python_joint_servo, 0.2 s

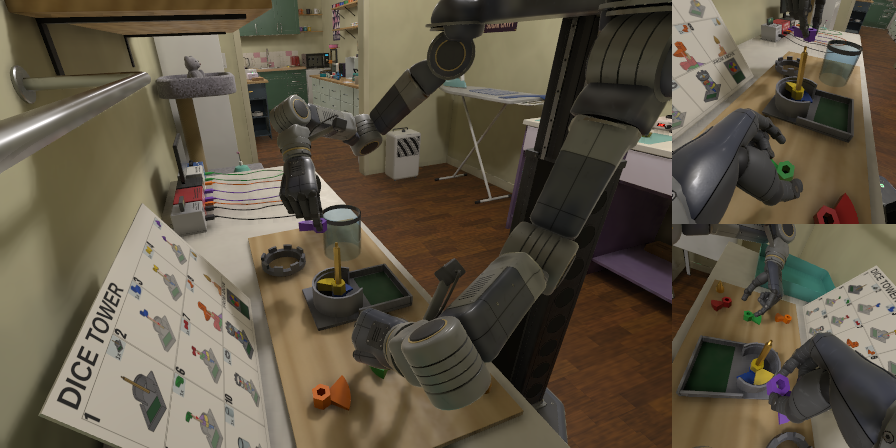R joints 38 50 -64 87 76 -83 -31, 466 -74 171, -20 7 -98, 36 93 0, 12, tips 15 25 124, 15 61 125, 7 45 63, -10 42 56, -22 42 51. L joints 8 25 21 68 40 -113 -53, 417 180 68, -50 -40 -77, -63 78 0, 35, tips 14 -12 124, 15 -81 125, 7 -44 74, -10 -40 66, -21 -39 59. Torso joints 631. Base. Camera 628 560 502, -27 -85 -46, -95 32 -4
right.servo_j([0.664, 0.865, -1.116, 1.511, 1.324, -1.441, -0.536])
right.gripper.move(0.012)
right.move_thumb(0.015, 0.025, 0.124)
right.move_index(0.015, 0.061, 0.125)
right.move_middle(0.007, 0.045, 0.063)
right.move_ring(-0.010, 0.042, 0.056)
right.move_little(-0.022, 0.042, 0.051)
left.servo_j([0.141, 0.438, 0.363, 1.183, 0.703, -1.976, -0.932])
left.gripper.move(0.035)
left.move_thumb(0.014, -0.012, 0.124)
left.move_index(0.015, -0.081, 0.125)
left.move_middle(0.007, -0.044, 0.074)
left.move_ring(-0.010, -0.040, 0.066)
left.move_little(-0.021, -0.039, 0.059)
torso.move(0.631)
base.move(0.000, 0.000, 0.000)

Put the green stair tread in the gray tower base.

right.servo_j([0.532, 0.940, -1.089, 1.399, 1.441, -1.514, -0.713])
right.gripper.move(0.000)
right.move_thumb(0.017, 0.041, 0.120)
right.move_index(0.018, 0.048, 0.121)
right.move_middle(0.007, 0.045, 0.062)
right.move_little(-0.022, 0.041, 0.052)
left.servo_j([0.141, 0.438, 0.363, 1.184, 0.703, -1.977, -0.931])
left.gripper.move(0.034)
left.move_thumb(0.015, -0.013, 0.124)
left.move_middle(0.007, -0.044, 0.073)
left.move_little(-0.021, -0.039, 0.060)
